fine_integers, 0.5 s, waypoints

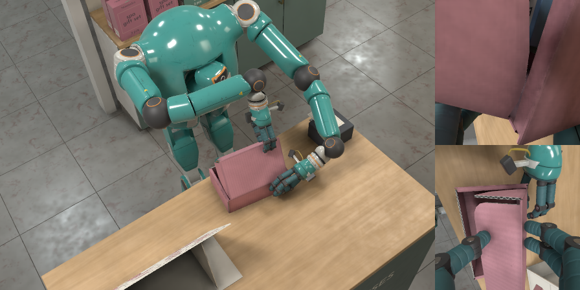R 481 4 190, 24 -3 -97, 96 -12 25, 41, tips 0 -30 145, 12 28 146, -12 28 146. L 579 -13 47, -8 -90 -42, -12 43 -90, 20, tips 0 19 146, 12 -18 147, -12 -18 147. Base. Camera 1335 -584 1459, -57 28 -77, 52 85 -8
48060,403,18994,22053,19483,2406,4069,0,-2965,14546,1152,2818,14641,-1151,2810,14620,57894,-1342,4650,848,-25465,16100,2026,0,1921,14584,1152,-1839,14673,-1151,-1790,14656,0,0,0

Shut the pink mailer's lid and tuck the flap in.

45490,737,14408,21333,18838,3517,4170,0,-3034,14609,1151,2841,14655,-1151,2829,14633,57909,-1335,4666,859,-25469,16104,2037,0,1921,14590,1152,-1819,14674,-1152,-1822,14645,-17,-1,-1
